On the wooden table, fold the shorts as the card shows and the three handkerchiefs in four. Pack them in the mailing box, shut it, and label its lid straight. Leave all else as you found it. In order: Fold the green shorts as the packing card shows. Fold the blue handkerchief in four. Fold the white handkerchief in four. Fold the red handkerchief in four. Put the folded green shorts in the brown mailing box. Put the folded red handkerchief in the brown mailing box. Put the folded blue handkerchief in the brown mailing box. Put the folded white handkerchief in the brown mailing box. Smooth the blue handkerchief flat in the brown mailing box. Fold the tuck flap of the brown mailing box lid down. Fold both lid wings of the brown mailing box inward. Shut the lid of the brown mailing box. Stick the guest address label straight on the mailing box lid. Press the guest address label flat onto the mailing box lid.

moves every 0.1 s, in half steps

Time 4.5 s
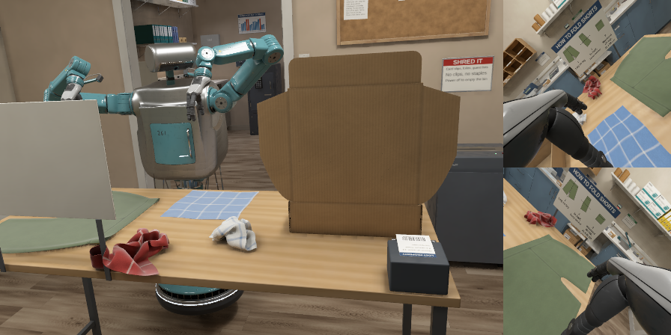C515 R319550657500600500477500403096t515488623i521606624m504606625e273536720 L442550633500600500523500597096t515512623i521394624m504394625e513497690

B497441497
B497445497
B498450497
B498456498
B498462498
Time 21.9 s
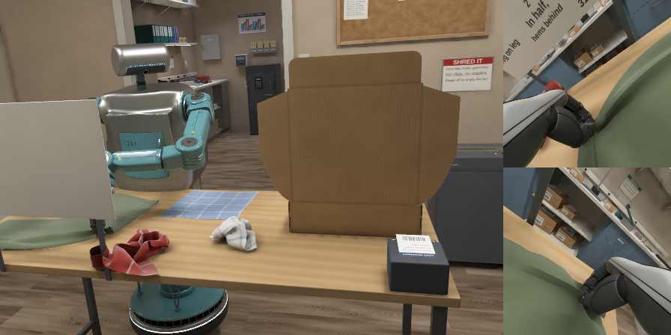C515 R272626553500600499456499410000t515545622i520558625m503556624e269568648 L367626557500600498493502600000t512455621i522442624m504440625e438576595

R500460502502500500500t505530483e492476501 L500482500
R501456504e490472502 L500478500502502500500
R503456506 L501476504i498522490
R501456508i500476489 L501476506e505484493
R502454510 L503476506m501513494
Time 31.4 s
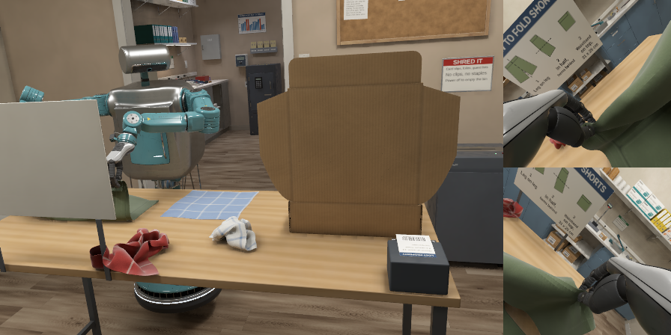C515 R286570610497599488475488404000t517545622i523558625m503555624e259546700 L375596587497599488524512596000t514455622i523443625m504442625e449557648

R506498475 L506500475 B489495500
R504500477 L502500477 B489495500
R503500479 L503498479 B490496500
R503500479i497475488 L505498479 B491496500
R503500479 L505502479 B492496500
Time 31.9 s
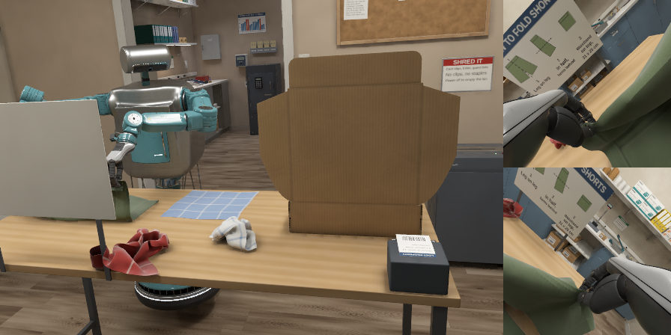C515 R286570609497599488475488404000t517545622i522559625m503555624e262545702 L375596587497599488524512596000t514455622i523443625m504442625e446557653

R503500481 L503500481 B492496500
R504500485 L502500486 B493497500
R504498487 L502500488 B494497500
R502498488m502492496 L502500488 B494498500
R500500488 L502500488 B495498500
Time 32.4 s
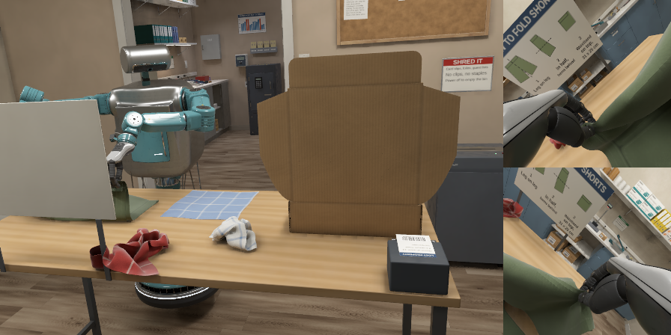C515 R286570610497599488475488404000t516545622i521559625m504555624e264545703 L375597587497599488524512596000t514455622i523443625m504442625e443557657

R503498491 L503498491 B496498500
R503500493 L503500491 B497498500
R499500494
L500500498 B499500500
hold
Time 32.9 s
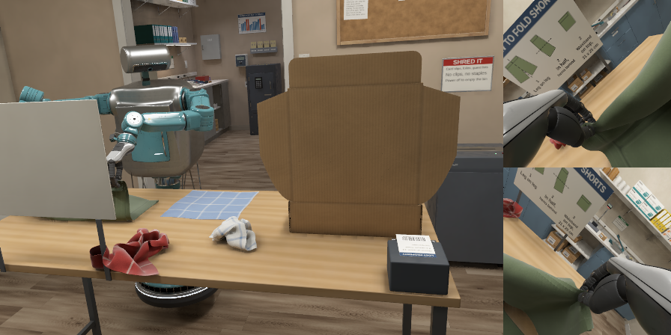C515 R286570609497599488475488404000t517545622i521559625m505555624e265545704 L375597587497599488524512596000t514455622i523443625m504442625e442557659

hold
hold
R500500500
hold
hold
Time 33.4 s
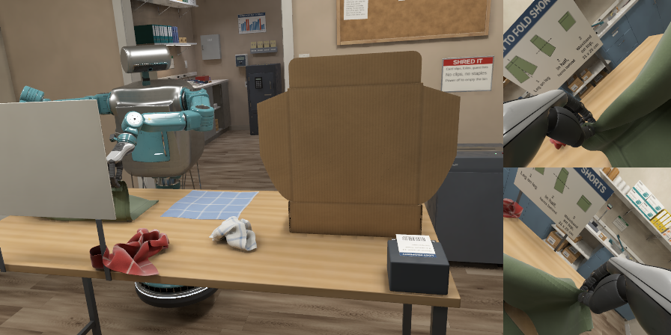C515 R286570609497599488475488404000t517545622i521559625m505555624e266545704 L375596587497599488524512596000t514455622i523443625m504442625e442557659

hold
hold
R505502519498498500500 L504500512498504500500
R511504541496496503500 L506502521496506501500
R512504549494496503500 L507502527494506501500
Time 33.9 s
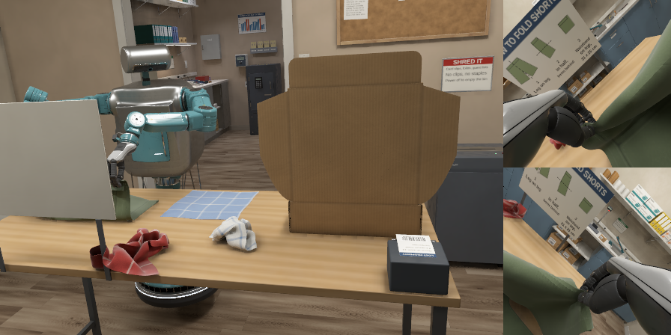C515 R287570615496599486477485404000t517545622i521559625m505555624e262546707 L375597590497599486527514595000t514455622i523443625m504442625e445558659

R512506549494494501500 L507502527494506501500
R512506547496494501500 L507502527494508501500
R512506547496496503500 L507502527496508499500
R512510547496496503500 L507504527496508499500
R511514545496494501500 L506508525496508501500
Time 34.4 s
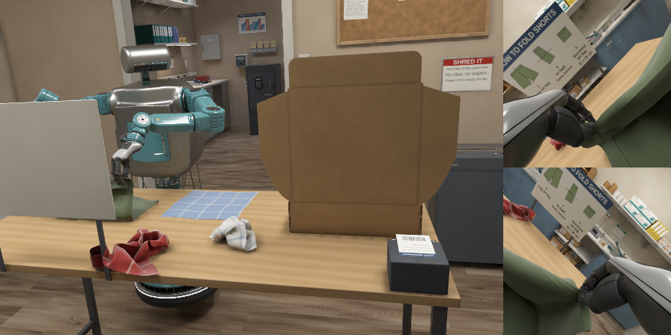C515 R290573627495598481482480404000t517545622i521559625m505555624e254549715 L377598597495598481533519592000t514455622i523443625m504442625e452559661

R511516543496494501500 L508510523494506501500
R511516543496496503500e479504530 L508508523494506501500
R511518543496496503500 L508508523494506499500
R511518543496496503500 L506508523496506499500
R511522541496496503500 L506512523496506499500
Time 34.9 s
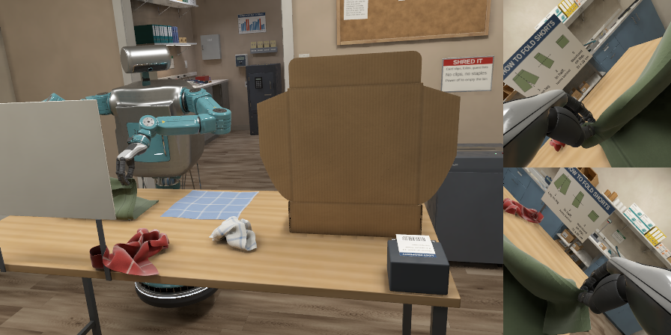C515 R293577638494597476487475404000t517546622i521559625m505555624e249552723 L379600603494597477538524589000t514455622i523443625m504442625e459562664

R510524539496496503500 L506514521496506501500
R510526537496496501500 L505514519494506501500e518502509
R508526537496496501500 L503512520494506499500
R508528537496496503500 L506512521494506499500
R510528537494496503500 L506516521496506501500
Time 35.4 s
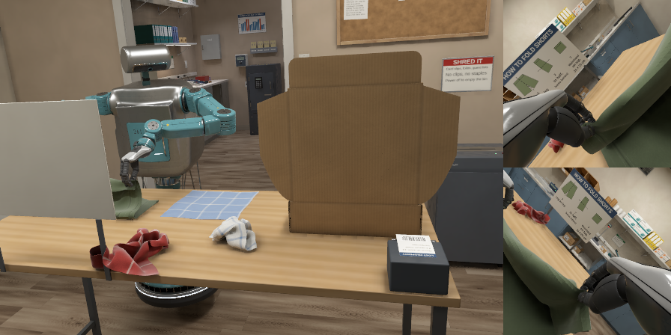C515 R295583647493596472490472405000t517546622i521559625m505555624e245556731 L380603608493596472543528586000t514455622i523443625m504442625e463563667

R509530533494496503500 L505516517494506501500
R509532531496496501500 L505516517494506499500
R507536529496498501500 L505518517494504499500
R507536529496498503500 L505518515496504501500
R507536529494496503500 L505518515496504501500
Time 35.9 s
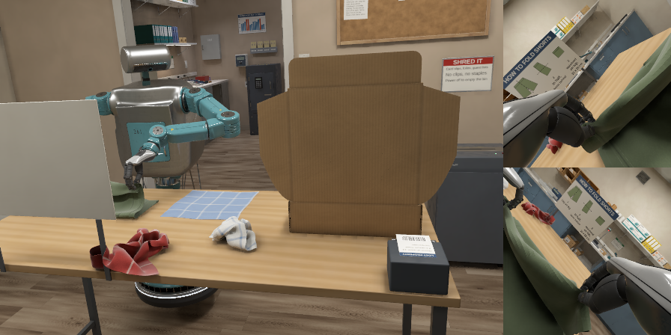C515 R298593656492594467494467406000t517546622i521559625m505555624e243560737 L381608612492594467547533582000t514455622i523443625m504442625e467566670

R507536527494496503500 L505518515494504501500
R506542525494498503500e497514519 L505522515494504499500
R506546525494498503500 L504524513494504499500
R506548525494498503500 L504526512494504501500
R506546521494498501500 L502524512494504501500
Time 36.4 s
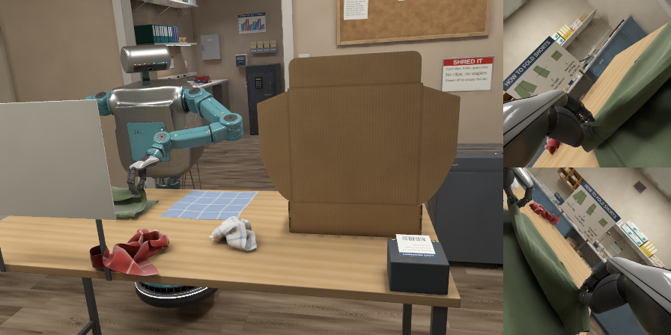C515 R299605663490592462497461408000t517546622i521559625m505555624e242565743 L382614616490592462550537578000t514454622i523443625m504442625e470570673

R504528513 L501514508
L501506504498500500500
R500500500
hold
R500500500
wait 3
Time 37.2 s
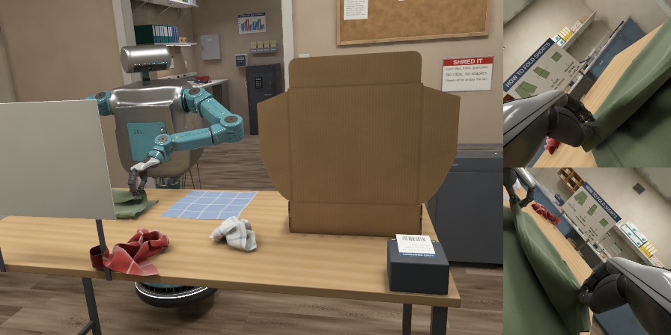C515 R300607664490592461497460408000t517546622i521559625m505555624e242567744 L382615617490592461550538578000t514454622i523443625m504442625e470572674

R500520502498500502500 L500508500496502501500
R503538506494498503500 L502516500494502501500
R503548508492498501500 L504522499494500501500
R501546506492500501500 L502520498494500501500
R501548506494500503500 L502522500492502501500
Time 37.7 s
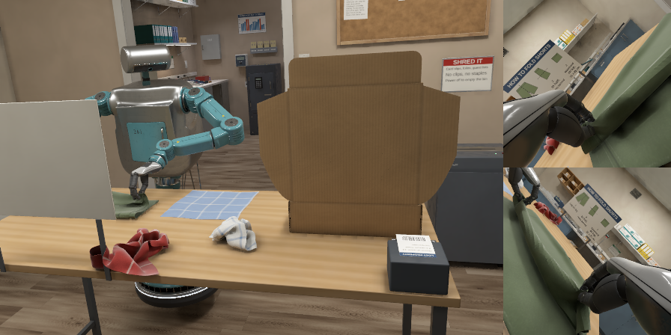C515 R300616665489589457498456410000t517546622i521559625m505555624e243572746 L383619616489590457550542576000t514454622i524443625m504442625e470575675

R501544506494498503500 L502520500492502501500
R501528504 L502514500
hold
hold
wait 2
R500498502t503527485i499476489m500492496 L500498502t505473485i496521490m501512494
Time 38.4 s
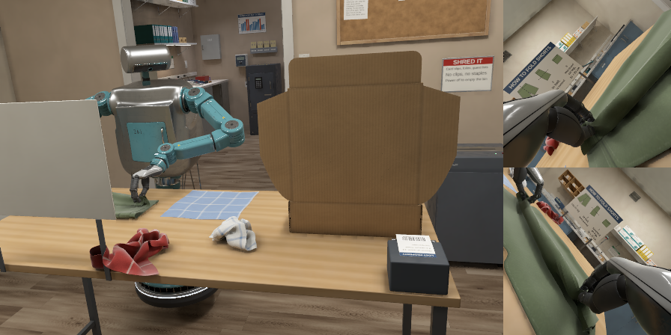C515 R300622665489588454499454411000t517546622i521559625m505555624e244575748 L383622616488588455550545574000t514454622i524443625m504442626e470577676

R501496504t501514493i499484494m500496498 L501496504t503486493i497514494m501508496e501490496
R501494504t499492501i500500499m500507501e497492496 L501492504t502508501i498499499m501497499e504490497
R501492506t499489502i501500500m500504502 L501490506t501511503i498499501m500499500
R501490508504502499500t498483502i501506500m500511502 L503492508t502517503i498492501m500494500
R502492510510502498500t498488502i501504500m500504501 L504492510i498495500m500497500
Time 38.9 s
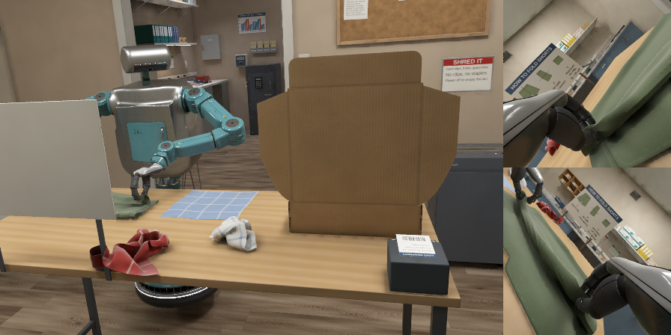C515 R301620667489589456499456410014t515533624i521561625m504562625e244574748 L383620618488588454550545574014t515468624i521438626m504438625e471575676

R501492508512500498500t499490501i500507500m500507500 L502494512t500511501i499492500m500493500
R502492510512500498500t500498500i500502500m500501500 L502494512t500501500i500499500m500499500
R502490512514500498500t501495500i500506500m500506500 L502492514504500499500t500503499i500495500m500495500
R503488516515500495500t501499500i500502500m500502500 L503490518506500499500t500500499i500499500m500499500
R503488516515500495500t500493500i500507500m500507500 L503488518508500499500t500506500i500493500m500493500
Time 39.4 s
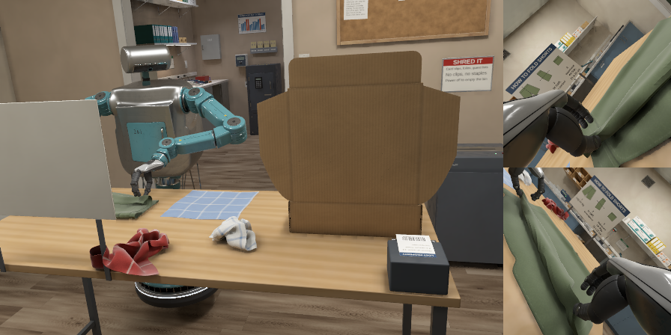C515 R301618671491594468498468405027t515526624i521568625m504568625e243571747 L384618622489590457551543575026t515474624i521433625m504433625e473574677

R505490517516500497500t500498500i500502500m500502500 L503488518508500497500t500502500i500498500m500498500
R505490515516500497500t500493500i500507500m500506500 L505490517508500497500t500507500i500493500m500493500
R505490515514500498500t500491500i500509500m500509500 L505490517508500499500t500509500i500491500m500491500
R502492510508500499500 Lt500509500
R499498504504500499500m500505500 L501498504
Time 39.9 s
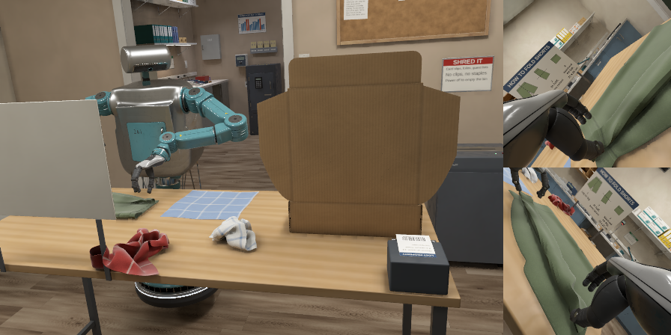C515 R302616675493597478497478403046t515516624i521578625m504578626e242568746 L385616626490592462551538577046t515483624i521422626m504422625e474572677

hold
hold
hold
R491482497508500497500t500498500i500502500m500502500 L506482509510496500500t500502500i500498500m500498500
R485464494515500495500 L513464520518494501500
R481456495519498495500t500497500i500503500m500503500 L519454527520492501500t500503500i500497500m500497500
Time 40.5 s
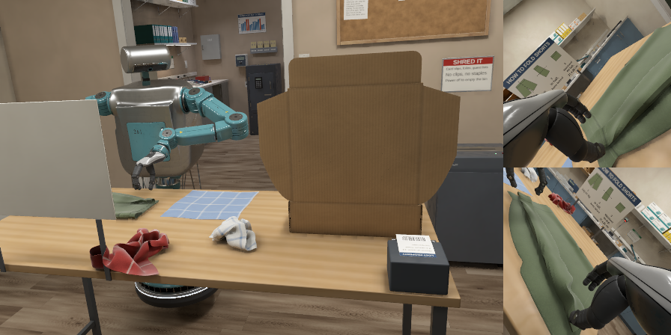C515 R301613675494598482497482402051t515514624i521580625m504580626e241564746 L386613627490594466550534580051t515486624i521420626m504420625e475569677

R481458497519498495500 L519456527522492498500
R481458495519498493500t500496500i500503500m500503500 L518458525522492498500t500503500i500497500m500497500e510464496
R481456495519500493500t500497500 L518456523522492498500e510462496
R477446494512500496500 L520448513518492499500t500502500e510462498
R472440490 L524440500513494496500
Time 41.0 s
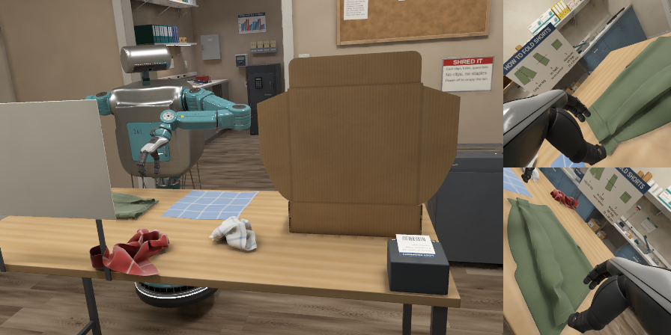C515 R295600674500600499498499400059t515509624i521584625m504584625e240556747 L391600635493599485543516589059t515490624i521416626m504416625e478560676

R468436489 L527436493511494494500
R468436489 L529434491511494494500
R467436487502500500500e497468507 L529434491512494496500
R467436487e498472502 L527434493512494496500
R468436489500500500500 L527436493511494494500
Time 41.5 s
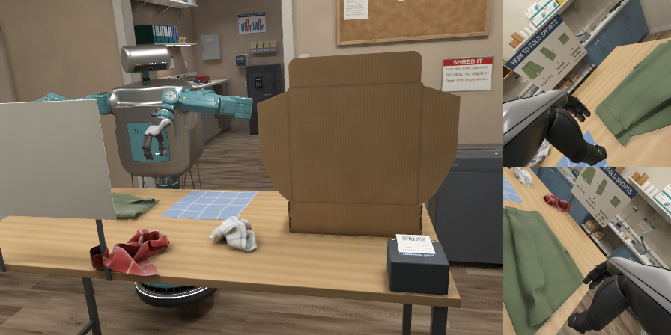C515 R287583671500600500498500400060t515509624i521584625m504584625e239548749 L399583634497600495538505592060t515491624i521416626m504416625e480551676

R470442491 L525440492509496494500
R481462493 L515462493506498497500
L506486499
hold
hold
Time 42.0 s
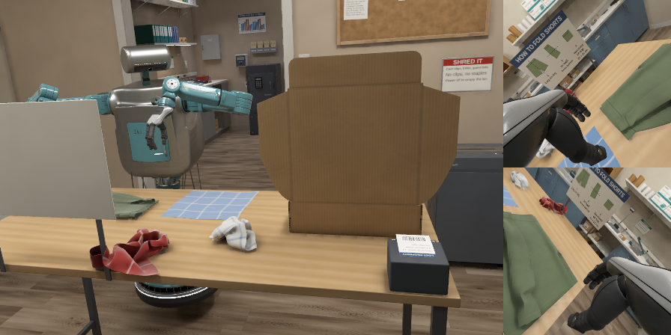C515 R282575669500600500498500400060t515509624i521584625m504584625e239546749 L403574633500600500537500593060t515491624i521416626m504416625e480547676

hold
R519520491502496500500t500501500i500499500 L477522494502504500500t500499500
R538542482504490501500t501509500i499494500m500497500 L454544489506508497500t500491500i500504500m500503500
R543554477506488501500t500503500i500497500 L445554487506510497500t500497500i500502500m500502500
R543552477506488501500t500507500i500493500m500492500 L445552487506512497500t500493500i500507500m500507500
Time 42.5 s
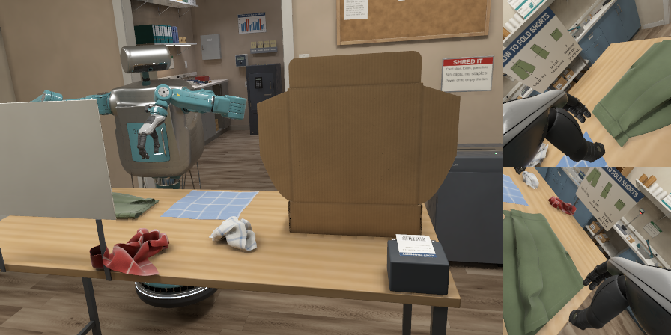C515 R290583666499600504505504400052t515514625i521580625m504581626e240549743 L394583631502600503542496591052t515486624i521419626m504418625e474550671

R545550478506488501500i500495500m500495500 L445550489506512497500m500510500e457514473
R543550479506488501500t500506500i500493500m500493500 L445550489506512497500t500493500i500507500m500512500
R543550479506488499500t500510500i500495500m500495500 L445550489504512497500t500490500i500506500m500507500
R543550479506488499500t500511500i500493500m500492500 L445552489504512497500t500490500i500507500m500505500
R543550479506488501500t500510500i500490500m500489500e521516458 L445550489504512497500t500490500i500511500m500505500
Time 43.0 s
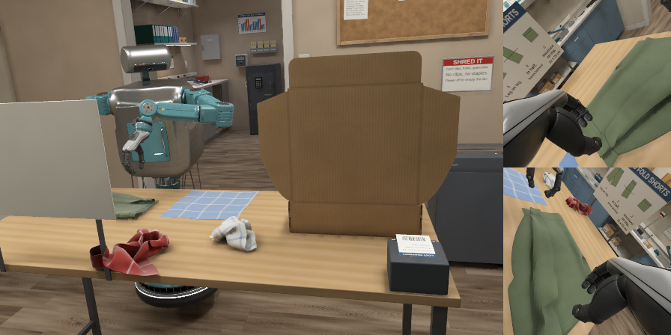C515 R301596660498600510516510402030t515526625i521571625m504571626e245555731 L379596628506600508552490585030t515475625i521429626m504430625e461555664

R543552479506488501500t500505498i500494499m500496499 L445552489506512497500t500496500i500507500m500508500
R545550476504490501500t500501500i500499500m500498500 L445550489506512499500t500496500i500506500m500505500
R543550479504490499500t500503500i500496500m500496500 L450550490504510499500t500496500i500506500m500505500
R530546485t500501501i500497501 L465546494502506500500i500506500m500505500
R517540493500498500500t500504500i500496500m500495500 L481540497t500495500i500506500m500505500
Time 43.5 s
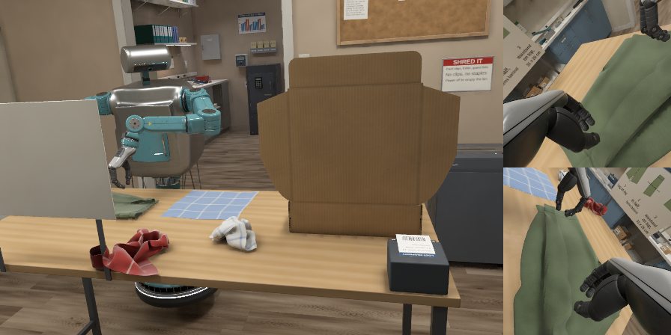C515 R311609656497599513523514404018t515530624i521563626m504563626e251561721 L367609626508599512558485580014t515468625i521440626m504439626e448561661

R512536496t500504500i500495500m500494500 L490536500t500496499i500504499m500502499
R510536496t500505500i500494500 L492536501t501489496i500508497m500504498
R511538494t500504500 L492538501t500499500i500502500m500501500
R511538494t500506499i500496499m500497499 L492538501t500496499i500504499m500502500
R509538494t500501500i500499500m500499500 L492538501t499505502i500497501m500500501
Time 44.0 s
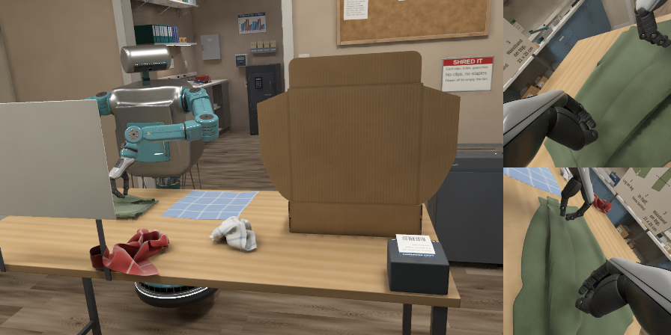C515 R314619654497599513523514404005t515537624i521557625m504557625e254566719 L365619626508599512558486580003t516462623i521446625m504443625e446566661

R510534496t500505499i500496499m500498499 L492534501t500499500i500501500m500501500e492510501
R508522497t501509497i499493498m500496499 L496522501t501492497i500505498m500503499
Rt500499500i500501500m499500500 Lt500499500i500499500m500501500
R500500500t499497501i500503501m500501501 Lt499502501i500497501
Rm500502501 L500500500t499504502m500499501
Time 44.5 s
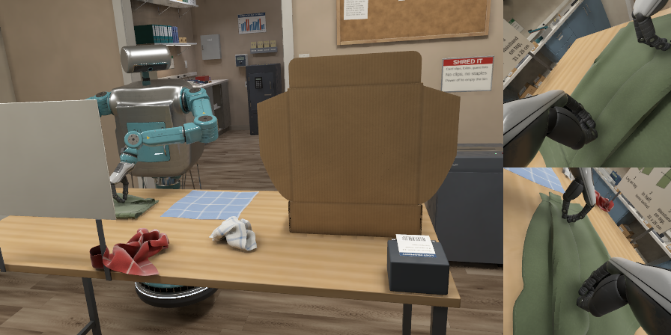C515 R315623654497599513523514404004t515537624i521557625m504556625e255568719 L364623626508599511558486580004t515462624i521444625m504444625e445568662

hold
hold
R500502500 L500504500
R500508500 L500508500
R500510500 L498510500
hold
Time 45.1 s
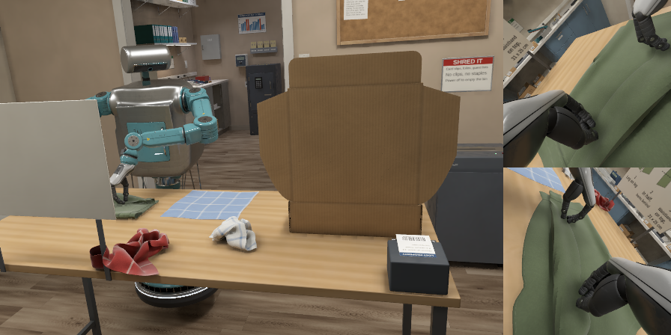C515 R315624654497599513523513404004t515537624i521557626m504556625e255569719 L364625626508599512558486580005t515463624i521443625m504444625e445569662

hold
hold
R500502500
R500504500 L500502500
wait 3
R500502500
R500504500
Rm500501500
